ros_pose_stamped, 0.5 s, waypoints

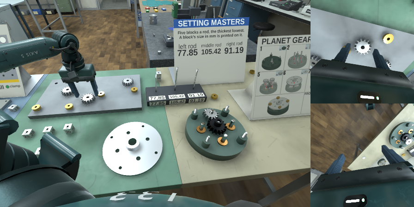R 382 -291 334, 0 0 -100, 0 100 0, 110. L 365 527 56, 0 -1 -100, -60 80 -1, 68. Base. Head 30 43. Camera 101 42 445, 63 37 -69, 51 -86 0
right_pose: {position: {x: 0.3822, y: -0.2912, z: 0.3343}, orientation: {x: 0.000, y: 1.000, z: 0.000, w: 0.000}}
right_gripper: {position: 0.1100}
left_pose: {position: {x: 0.3652, y: 0.5271, z: 0.0559}, orientation: {x: 0.314, y: -0.949, z: 0.004, w: 0.004}}
left_gripper: {position: 0.0676}
base: {forward: 0.0000, left: 0.0000, turn_left: 0.000}
head: {pan: 0.532, tilt: 0.756}

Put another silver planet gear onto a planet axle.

right_pose: {position: {x: 0.3822, y: -0.2913, z: 0.3347}, orientation: {x: 0.000, y: 1.000, z: 0.000, w: 0.000}}
left_pose: {position: {x: 0.3648, y: 0.5270, z: 0.0360}, orientation: {x: 0.315, y: -0.949, z: 0.003, w: 0.006}}
left_gripper: {position: 0.0444}
base: {forward: -0.0005, left: 0.0002, turn_left: 0.000}
head: {pan: 0.531, tilt: 0.755}
